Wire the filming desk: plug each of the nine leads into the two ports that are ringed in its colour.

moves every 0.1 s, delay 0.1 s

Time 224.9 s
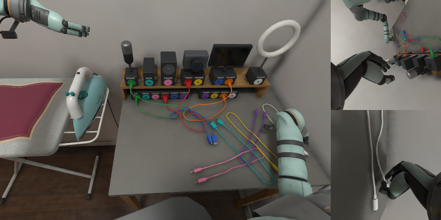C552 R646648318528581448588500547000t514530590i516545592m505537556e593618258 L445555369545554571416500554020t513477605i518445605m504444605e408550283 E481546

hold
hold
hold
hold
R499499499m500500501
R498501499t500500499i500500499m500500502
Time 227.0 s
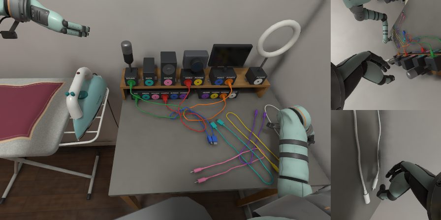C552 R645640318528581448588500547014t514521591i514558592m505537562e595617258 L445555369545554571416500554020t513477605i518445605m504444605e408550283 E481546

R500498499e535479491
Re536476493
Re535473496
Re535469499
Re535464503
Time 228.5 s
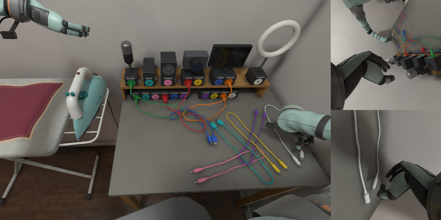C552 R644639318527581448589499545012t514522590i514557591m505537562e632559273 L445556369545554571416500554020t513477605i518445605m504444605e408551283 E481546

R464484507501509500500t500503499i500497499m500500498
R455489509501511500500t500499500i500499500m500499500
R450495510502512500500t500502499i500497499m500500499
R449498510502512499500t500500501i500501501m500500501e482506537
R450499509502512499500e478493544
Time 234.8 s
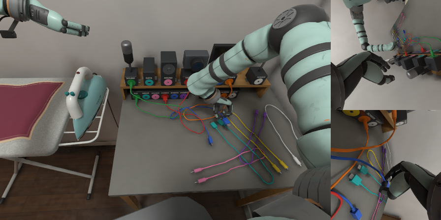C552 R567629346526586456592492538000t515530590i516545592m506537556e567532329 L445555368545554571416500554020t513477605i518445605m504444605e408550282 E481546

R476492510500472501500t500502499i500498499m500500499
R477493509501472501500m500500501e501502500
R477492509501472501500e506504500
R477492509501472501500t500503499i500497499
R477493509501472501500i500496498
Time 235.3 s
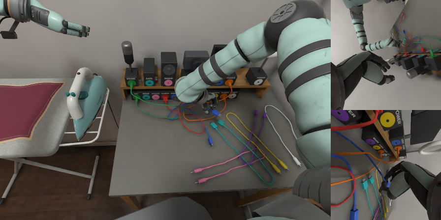C552 R553626354545587478555493583000t514530590i516545592m506537556e566531329 L445556369545554571416500554020t513477605i518445605m504444605e408551282 E481546

R477492510500472501500i500497499m500500499
R478492509500471501500
R478493509501472501500i501497498
R478493509501472501500t501504499i501496498
R479492509500472501500t501505498m500500499
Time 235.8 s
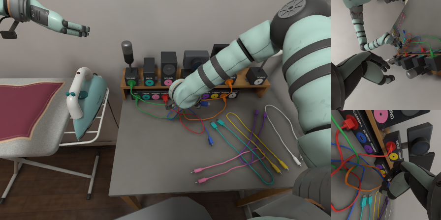C552 R542623360549587501510493599000t514530590i516545592m506537555e569530328 L445555369545553571416500554020t513477605i518445605m504444605e408551282 E481546

R479492509500471502500i501495497
R479492509500471502500t501506498i501494497m500501498
R479492510501472501500e512497497
R479493510501472501500t501506497e510496497
R480493510500471502500e509498497
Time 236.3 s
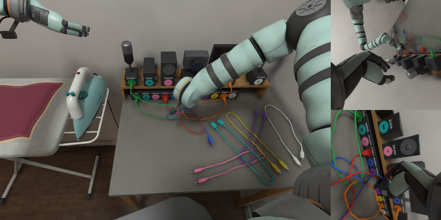C552 R529619366540588526457493590000t515531591i516545592m506538553e576529327 L445556369545553571416500554020t513477605i518445605m504444605e408551282 E481546

R481495510500471502500e511499496
R483500509500472501500e509504498
R487509507500472502500e509509499
R492522505499471502500
R495528504499471502500
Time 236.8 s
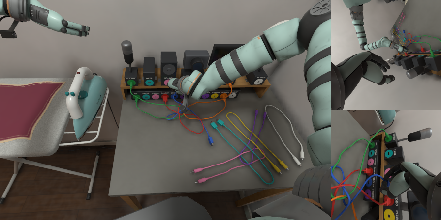C552 R519621372519588543417491555000t515531590i516545592m506538553e581532326 L445556369545553571416500554020t513477605i518445605m504444605e408551282 E481546

R496533504499472502500
R497533504499473501500
R499532503499475501500
R503528503499481501500
R507523502500488501500
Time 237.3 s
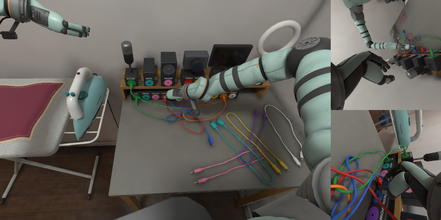C552 R516640375494589545401490505000t514531590i516545592m506538553e587553324 L445556369545554571416500554020t513477605i518445605m504444605e408551282 E481546

R509517501500494501500
R509513501
R506509500t501505498m500500499
R503505499500500500500t501504498i501495497
R502502499t501502499i500497498m500499501
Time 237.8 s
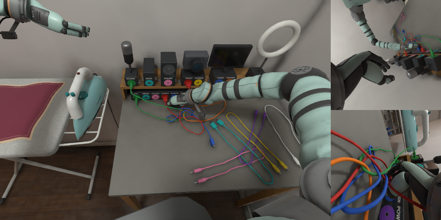C552 R520647376491589544401490499000t514531590i517545592m506538553e590563321 L445556369545554571416500554020t513477605i518445605m504444605e408551282 E481546

Rm500499503
hold
Rm500500502
hold
hold
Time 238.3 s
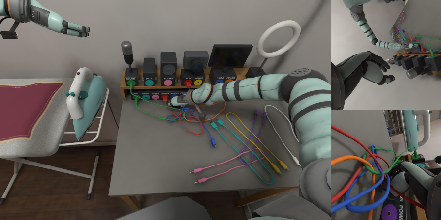C552 R520648376491589544400490499000t514530590i516545592m506537556e590563321 L445556369545553571416500554020t513477605i518445605m504444605e408551282 E481546

hold
hold
hold
hold
hold
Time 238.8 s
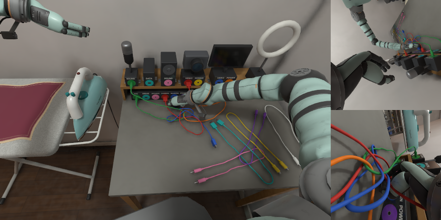C552 R520648376491589544401490499000t514530590i516545592m506537556e590563321 L445556369545553571416500554020t513477605i518445605m504444605e408551282 E481546

hold
hold
hold
hold
hold
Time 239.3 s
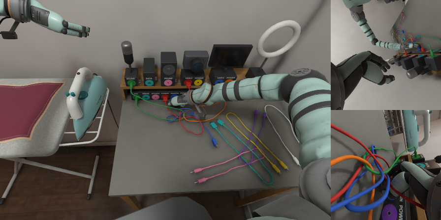C552 R520648376491589544401490500000t514530590i516545592m506537556e590563321 L445556369545553571416500554020t513477605i518445605m504444605e408551282 E481546

hold
hold
hold
hold
hold
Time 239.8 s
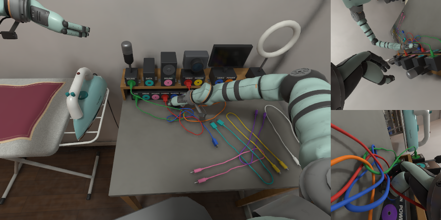C552 R520648376491589544401490500000t514530590i516545592m506537556e590563321 L445556369545553571416500554020t513477605i518445605m504444605e408551282 E481546

hold
hold
hold
hold
hold
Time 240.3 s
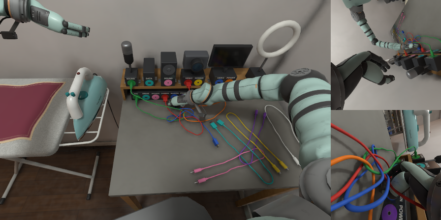C552 R520648376491589544401490500000t514530590i516545592m506537556e590563321 L445556369545553571416500554020t513477605i518445605m504444605e408551282 E481546

hold
hold
R499498499502498505500
R499497499505497511500
R501496500508496517500t501504499m500500501
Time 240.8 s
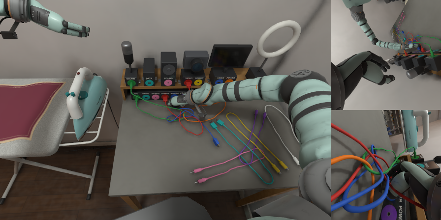C552 R520647376483587546402483497000t514530590i516545592m506537556e594570318 L445556369545553571416500554020t513477605i518445605m504444605e408551282 E481546

R503495500511495521500i501496498
R505496501510496519500t501505498i501495497m499500500
R504498500508497515500m500500498
R501499499t501506498i501494497
R500499499502500503500t501506497i501493496m500500498
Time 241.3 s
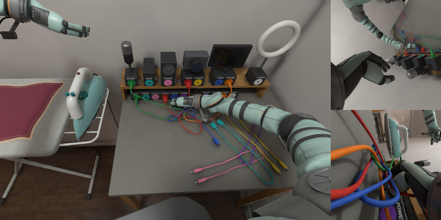C552 R520645377457572555410458486000t514531590i516545592m506537555e597590305 L445556369545554571416500554020t513477605i518445605m504444605e408551283 E481546

Rm500501498
hold
hold
hold
hold
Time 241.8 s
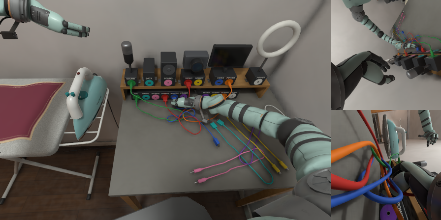C552 R520646377457571555411457486000t514531590i516545592m506538553e597591304 L445556369545553571416500554020t513477605i518445605m504444605e408551283 E481546

hold
R500499499
hold
hold
hold
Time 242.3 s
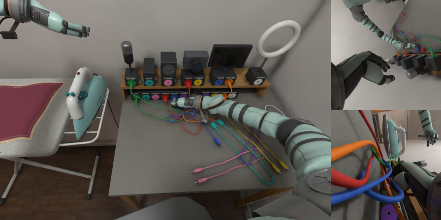C552 R520646377457571555411457486000t514531590i516545592m506538553e597591304 L445556369545554571416500554020t513477605i518445605m504444605e408551282 E481546

hold
hold
hold
hold
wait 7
R500499499497502500500
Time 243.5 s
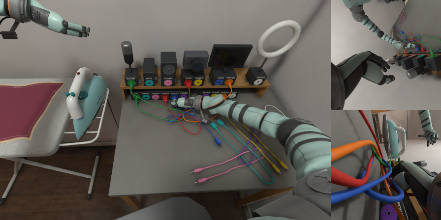C552 R520646377457571555411457486000t514531590i516545592m506538553e597591304 L445556369545553571416500554020t513477605i518445605m504444605e408551282 E481546

R500501499494504500500
R500502499493505499500t501505498i501495497
R500501499494505499500t501503499i501496498
R500500499496503500500m500499502
R500499499499501500500
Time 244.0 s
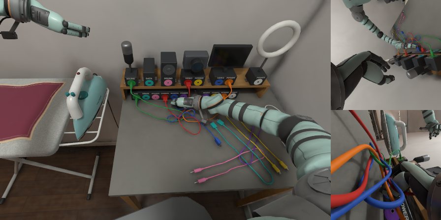C552 R520647377462577551410457497000t514531590i516545592m506538553e597588306 L445556369545553571416500554020t513477605i518445605m504444605e408551282 E481546

Ri500497498m500499503
R500498499i500496498
Rt502504498i501495497m500500501
R500497501i501496497m500500499
R500496502t501503499i501496498m500501500
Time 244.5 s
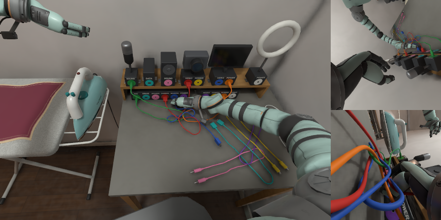C552 R520647377462578550410458498000t514531590i516545593m506537556e597588306 L445556369545553571416500554020t513477605i518445605m504444605e408551282 E481546

R499496503
R498496504m500500501
R498497503
R498497503
Rt501504498
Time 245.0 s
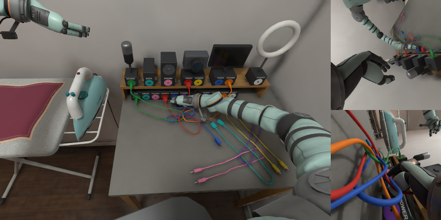C552 R520646379462578550410457497000t515531591i516545593m506537556e596588307 L445556369545553571416500554020t513477605i518445605m504444605e408551283 E481546

Ri500495497m500500499
Rt500505498
Rt500506498i501494497m500500498
Ri501494496m500500498
R500498502
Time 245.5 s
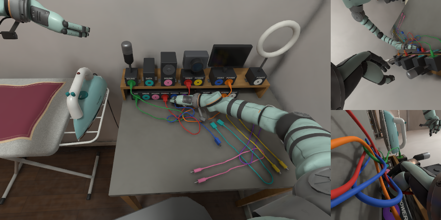C552 R519646379462578550410457497000t515531590i516545592m506537555e596588307 L445556369545553571416500554020t513477605i518445605m504444605e408551283 E481546

R500498504m500501498
R499498506
R500499509
R501499510500500500500
R501498510
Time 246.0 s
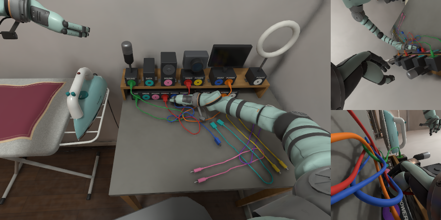C551 R519647381461578550410457497000t515531590i516545591m506538553e594588309 L445556369545553571416500554020t513477605i518445605m504444605e409551284 E481546

hold
hold
hold
hold
R501499503
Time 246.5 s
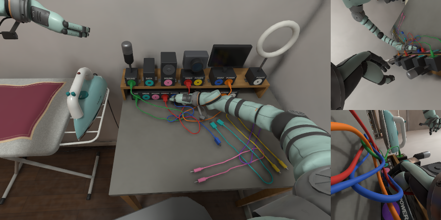C551 R519646382461577550410457497000t515531590i516545591m506538553e593588310 L445556369545553571416500554020t513477605i518445605m504444605e409551284 E481546

R501499501
R501499498
R500498497
R500498497
hold
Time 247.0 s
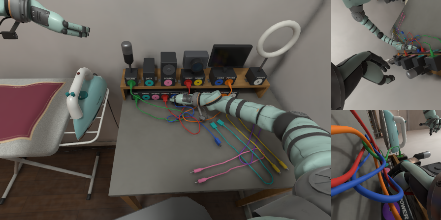C552 R519646380462578550410457497000t514531590i516545592m506538553e594588308 L445556369545554571416500554020t513477605i518445605m504444605e408551282 E481546

Rt501504499i501495498
Rt501503499i501496499m500499502
Rm500499503
Re497507498
Rm500500502e497511495
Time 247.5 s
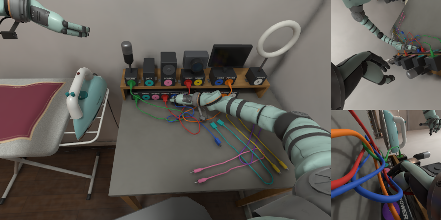C552 R519646380462578550410457497000t514531591i516545593m506537555e595589307 L445556369545554571416500554020t513477605i518445605m504444605e408551282 E481546

Re496512494
Rt501502499i500498498m500500501
Rt500497500i499503499m500499503
Rt500492500i498510499m500500505
Rt500490501i498512499m500500502
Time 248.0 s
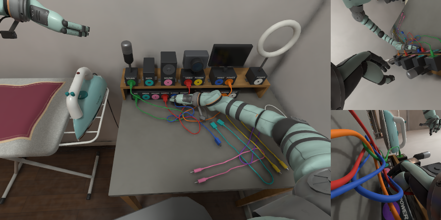C552 R519646380462578550410457497002t514528591i515549592m506536559e594591305 L445555369545554571416500554020t513477605i518445605m504444605e408551282 E481546

Rt500491501i499510500m500500502
Rt500495500m500500503
Rt500498499
hold
R500496498e499502499
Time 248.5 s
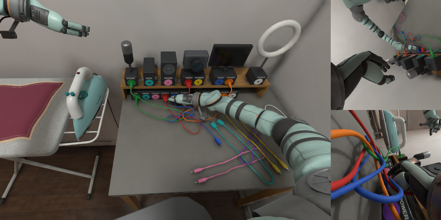C552 R519646380462578550410457497015t514520590i514559592m506537563e594591305 L445555369545554571416500554020t513477605i518445605m504444605e408551282 E481546

R500492497500501500500e502499499
R499487496500504499500e508492500
R497480492499509498500
R494476488499515497500
R490472485499521498500
